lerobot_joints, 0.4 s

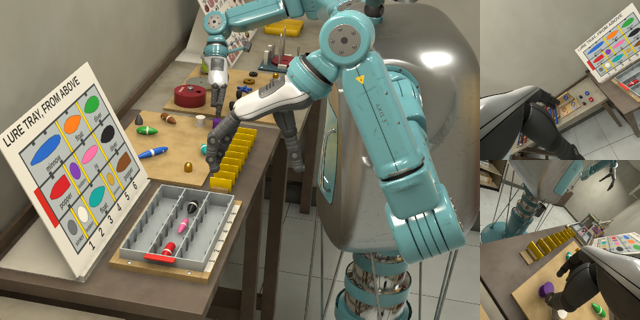R joints 76 84 -87 83 130 -74 -104, 380 -463 63, 1 2 -100, 0 100 2, 22, tips 15 21 124, 15 72 125, 6 43 74. L joints -6 77 77 118 95 -114 18, 309 475 389, 0 0 -100, -100 0 0, 96, tips 15 12 123, 21 -106 124, 4 -106 125. Torso joints 261. Base. Camera 352 1483 900, -2 -89 -45, -100 -1 5
{"right_j1.pos": 75.5, "right_j2.pos": 84.2, "right_j3.pos": -87.0, "right_j4.pos": 83.2, "right_j5.pos": 130.2, "right_j6.pos": -73.8, "right_j7.pos": -104.4, "right_grip.pos": 23, "right_thumb_x.pos": 15.3, "right_thumb_y.pos": 21.2, "right_thumb_z.pos": 124.1, "right_index_x.pos": 15.5, "right_index_y.pos": 72.5, "right_index_z.pos": 125.1, "right_middle_x.pos": 6.2, "right_middle_y.pos": 43.3, "right_middle_z.pos": 74.3, "left_j1.pos": -5.9, "left_j2.pos": 77.5, "left_j3.pos": 76.8, "left_j4.pos": 118.4, "left_j5.pos": 94.7, "left_j6.pos": -114.3, "left_j7.pos": 17.9, "left_grip.pos": 100, "left_thumb_x.pos": 15.1, "left_thumb_y.pos": 12.0, "left_thumb_z.pos": 123.1, "left_index_x.pos": 21.2, "left_index_y.pos": -105.7, "left_index_z.pos": 124.2, "left_middle_x.pos": 4.1, "left_middle_y.pos": -106.2, "left_middle_z.pos": 125.3, "t1.pos": 260.6, "forward.pos": 0.0, "left.pos": 0.0, "turn_left.pos": 0.0}

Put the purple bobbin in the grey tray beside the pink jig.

{"right_j1.pos": 72.4, "right_j2.pos": 81.3, "right_j3.pos": -88.0, "right_j4.pos": 79.3, "right_j5.pos": 131.5, "right_j6.pos": -71.7, "right_j7.pos": -107.8, "right_grip.pos": 19, "right_thumb_x.pos": 15.3, "right_thumb_y.pos": 24.2, "right_thumb_z.pos": 124.1, "right_index_x.pos": 15.5, "right_index_y.pos": 70.5, "right_index_z.pos": 125.1, "right_middle_x.pos": 6.2, "right_middle_y.pos": 43.4, "right_middle_z.pos": 75.1, "left_j1.pos": -5.9, "left_j2.pos": 77.4, "left_j3.pos": 76.8, "left_j4.pos": 118.4, "left_j5.pos": 94.7, "left_j6.pos": -114.3, "left_j7.pos": 17.8, "left_grip.pos": 100, "left_thumb_x.pos": 15.1, "left_thumb_y.pos": 12.0, "left_thumb_z.pos": 123.1, "left_index_x.pos": 21.2, "left_index_y.pos": -105.7, "left_index_z.pos": 124.2, "left_middle_x.pos": 4.1, "left_middle_y.pos": -106.2, "left_middle_z.pos": 125.3, "t1.pos": 260.6, "forward.pos": 0.1, "left.pos": -0.2, "turn_left.pos": 0.0}
